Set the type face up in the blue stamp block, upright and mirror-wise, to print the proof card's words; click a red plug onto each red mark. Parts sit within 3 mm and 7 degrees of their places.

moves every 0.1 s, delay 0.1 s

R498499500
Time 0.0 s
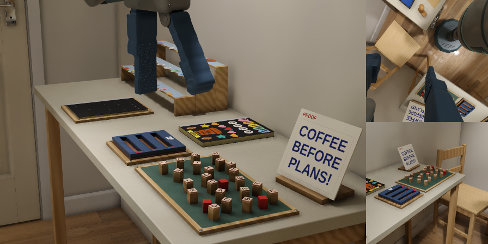C518 R492553445500600500430500572090e416433455

R499500504500501500500
R501503510500502500500
R505508520500505500500
R508513532501508500500
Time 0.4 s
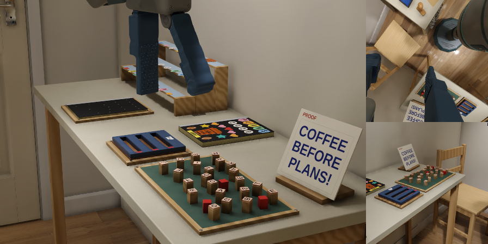C518 R493554448500600500432500574090e417433456

R511517543501511500500
R513520550500513500500
R514521553500514500500
R514521554501514499500
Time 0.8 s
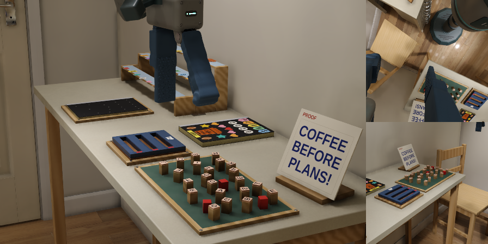C518 R499563467499600499446500584090e426436461

R514522554501514499500
R514522555501514499500
R514522555501514499500
R514522554501514499500
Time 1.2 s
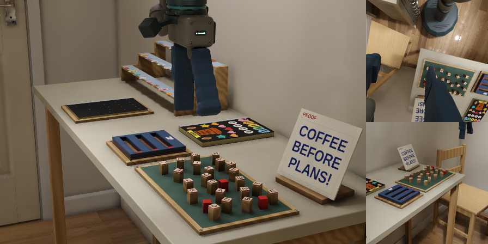C518 R506574494499600499468501595090e441444474

R515522554501514499500
R515522554501514499500
R515522554501514499500
R515521555501514499500
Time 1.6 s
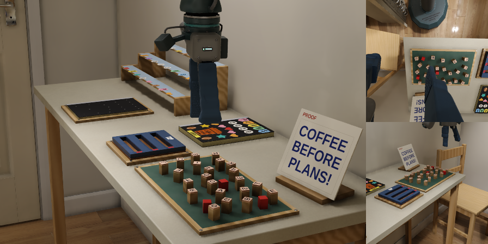C518 R512585518499600499489501599090e452454488

R514520551501513499500
R512518545501511499500
R509515534502509499500
R506512522502506499500
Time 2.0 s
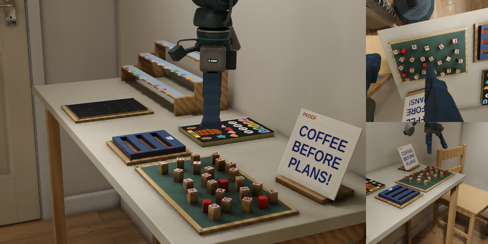C518 R517592536499600499505501600090e457463498

R503508511501503499500
R501504503
R500500500
hold
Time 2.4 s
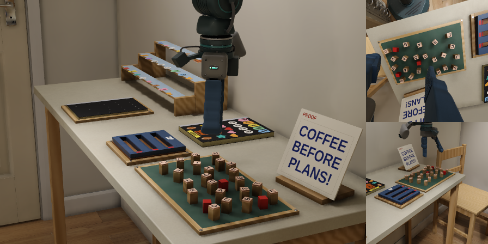C518 R519596540500600500510500600090e459468502

R499499500
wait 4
R498497499
hold
hold
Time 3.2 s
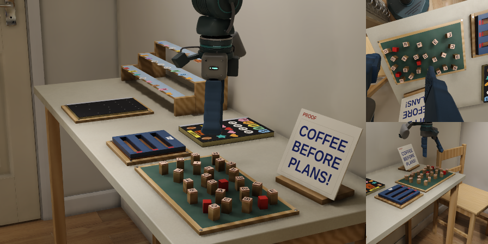C518 R519596540500600500509500600090e459468501

hold
R489499504500496500500
R478499508500492500500
R466499512500488500500
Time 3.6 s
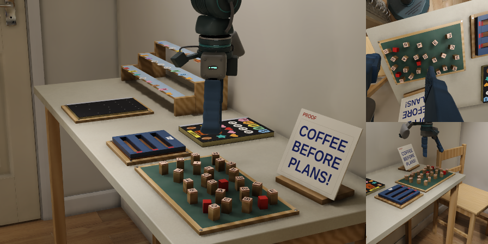C518 R517596541500600500507500600090e459467502

R460499515500485500500
R464499513500487500500
R474499509500491500500
R487499504500495501500
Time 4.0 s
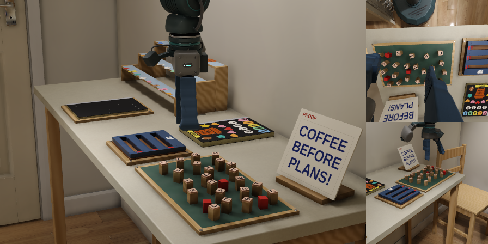C518 R501596547501600500486500599090e450462506

R496499501
hold
hold
hold
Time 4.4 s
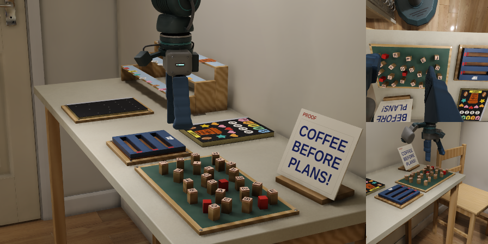C518 R499596548500600500483500599090e450462506

R502502495500502500460
R507507490500506500460
R514514481501511500460
R521520472501516500500
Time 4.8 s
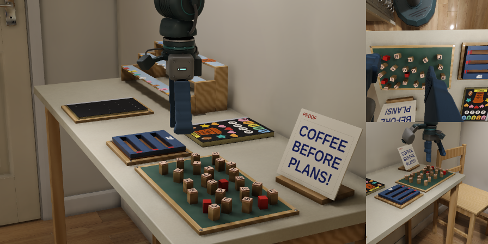C518 R501598545500600500489500599084e451463506

R526526464500520500460
R529528462499522500471
R527526464499521499500
R522523469500518499500
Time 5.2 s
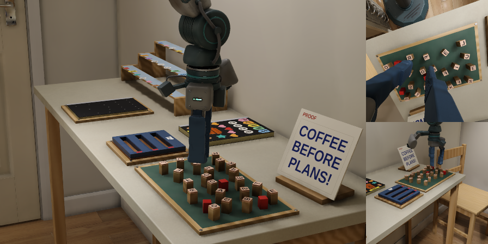C518 R513610530498600500520500598022e462470500

R515518478500512499500
R509514487499507499500
R503508495499503499500
R500503499
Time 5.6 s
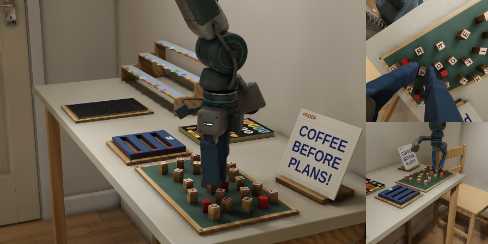C518 R520619522499600500536500593021e470478496

R499499500
hold
hold
R499502500
R499506501
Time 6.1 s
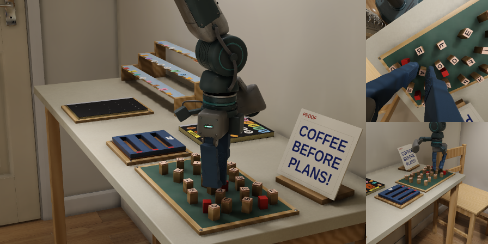C518 R520619522499600500536500593021e471478496

R499509501
R499509500
R498508498
R498505498500500499491
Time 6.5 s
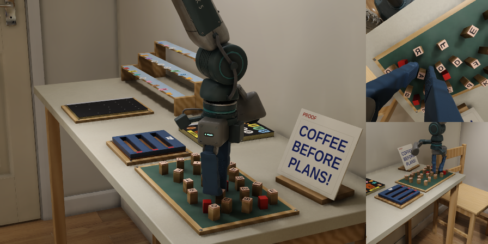C518 R520623522499600500536500593021e472481497

hold
R498499499500500500500
hold
hold
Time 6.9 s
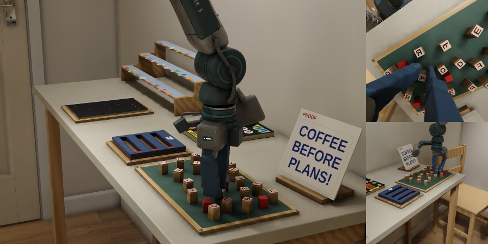C518 R520624521500600500536500593015e472482497

hold
R499496501
R499484500
R498473501
R495474505500502500500
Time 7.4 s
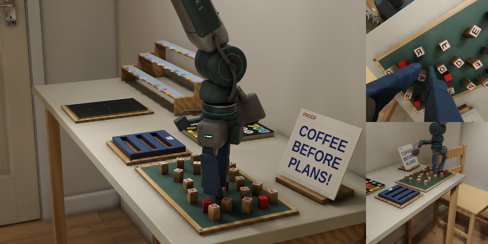C518 R520620521500600500536500593015e470477496

R491483511500504500500
R485489522500506500500
R479490532500509500500
R473493541500512500500
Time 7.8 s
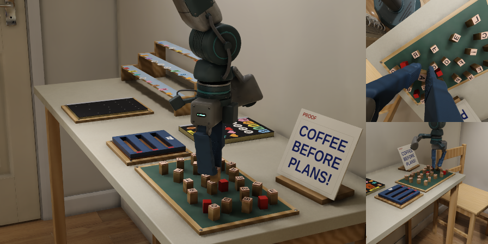C518 R517614526500600500541500591015e466474498

R470496546500514500500
R468498547500514500500
R468498547501514500500
R469499547501514500500
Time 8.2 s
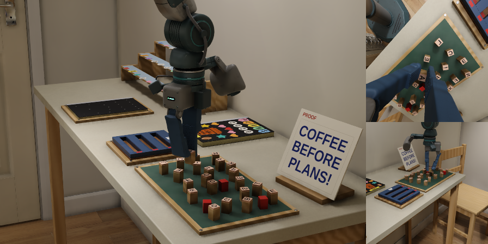C518 R502612548500600499561500580015e456473512

R469499547500514501500
R469499547500514501500
R469499547501514500500
R469499547501514500500
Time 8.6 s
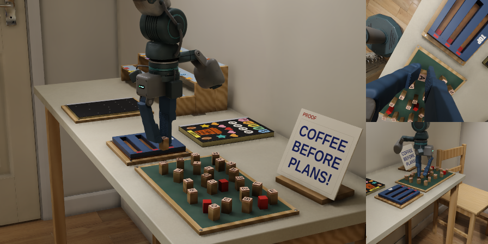C518 R489612569500600499576501565015e448476524

R470500546501514500500
R472503541501513500500
R476505535501511500500
R484507524500508500500
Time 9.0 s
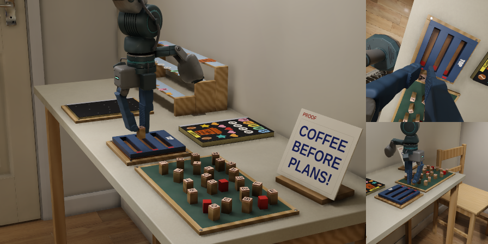C518 R477613587500600500587500549015e441480532

R491506514500505500500
R496504506
R499501501
hold
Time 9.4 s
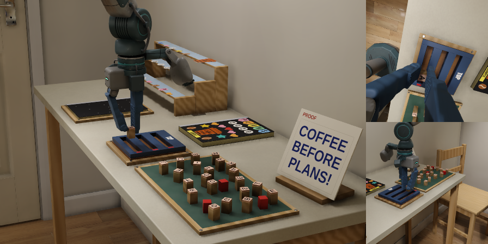C518 R472616595500600500591500542015e439484536

hold
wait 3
R501499498
hold
hold
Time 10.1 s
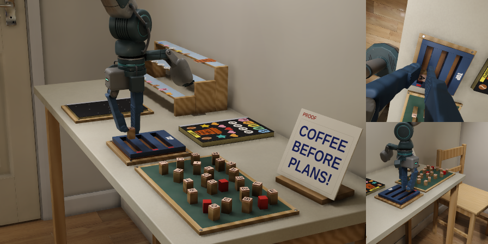C518 R472617594500600500591500542015e439485536

hold
R500499498
R501501499
R501503499
R500504499
R500504499
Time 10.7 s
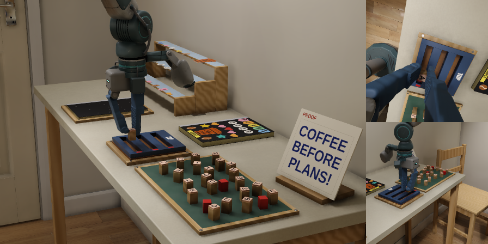C518 R472618594500600500591500542015e439485537

R500503499
R500504499
R500504498
R499504498
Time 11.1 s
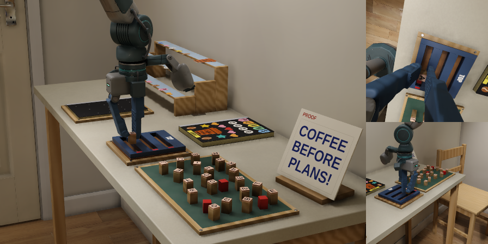C518 R472620595500600500591500542015e440487538

R499504499
R500505499
R500504499
R500501499501500500500
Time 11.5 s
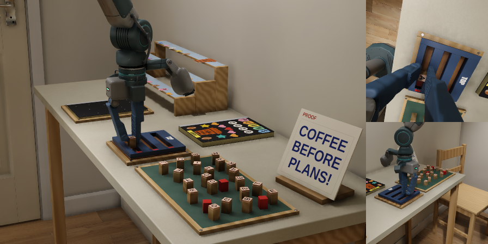C518 R472623594500600500591500542015e440489538

R500498499
hold
hold
R500499499500500500510
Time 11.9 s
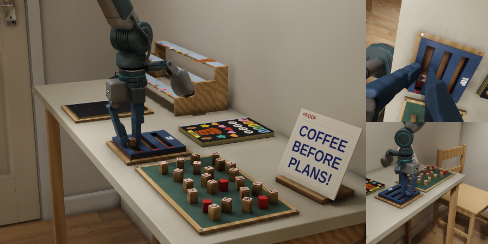C518 R472623594500600500591500542015e440489538

R500498499500500499506
R501497499
R501495499
R501489499
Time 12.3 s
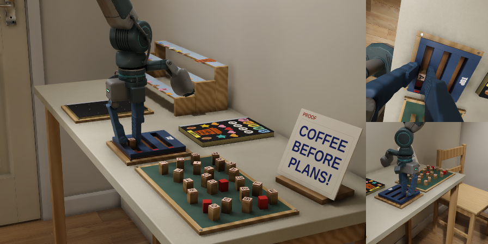C518 R473622595501600500591499542021e440489538

R501483498
R503483493
R506486485
R514489473500498501500
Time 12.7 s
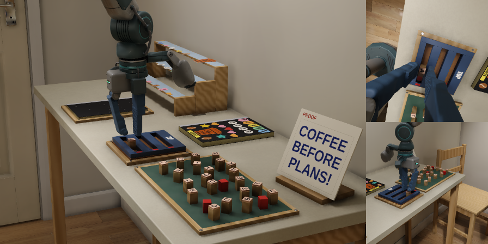C518 R474617593501600500591499542021e439485536

R521491462500497501500
R526494452500497500500
R528498447500497500500
R527503450500497500500
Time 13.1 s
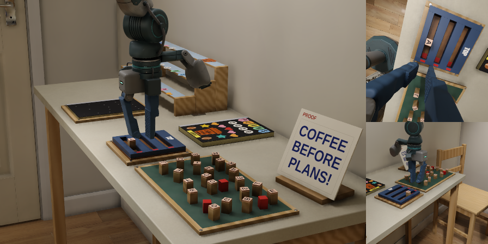C518 R485614573500600501589500546021e447477525

R524507457
R516509470499498500500
R509507481
R503504492
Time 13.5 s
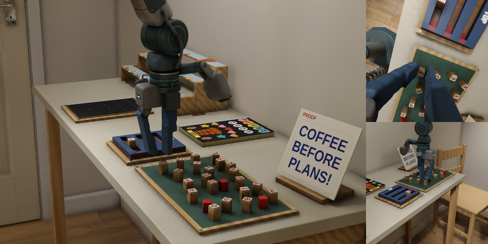C518 R493618560499600501587500549021e453477519

R500502497500500499500
hold
hold
hold
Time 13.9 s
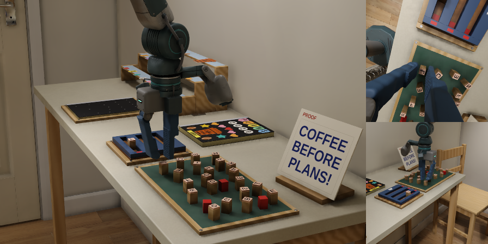C518 R494619558500600501587499549021e454477519

hold
hold
R499499500
hold
R499499500
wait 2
R499502499
R499506499500501500500
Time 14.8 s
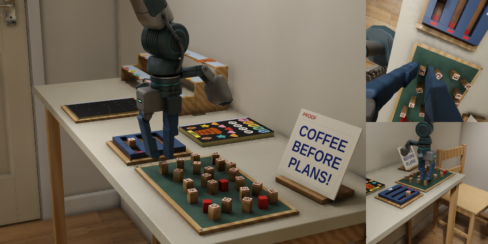C518 R493619559500600500587500549021e454477519

R500509500
R500509500
R498508499
R497505498500500500491
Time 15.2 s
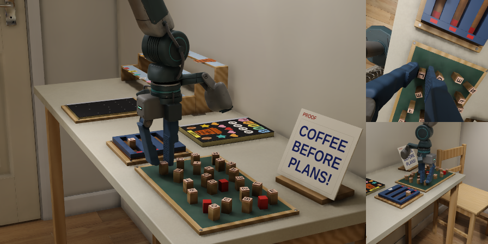C518 R493624559500600500588500548021e456481520

hold
hold
hold
hold
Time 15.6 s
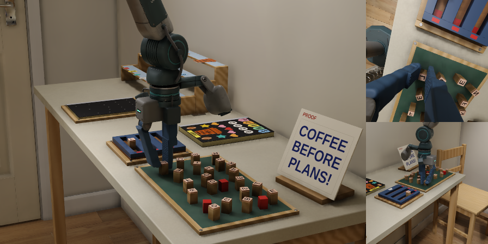C518 R493624558500600500588500548015e456481521

hold
R499496499500500500496
R499484499
R499473500500499500500
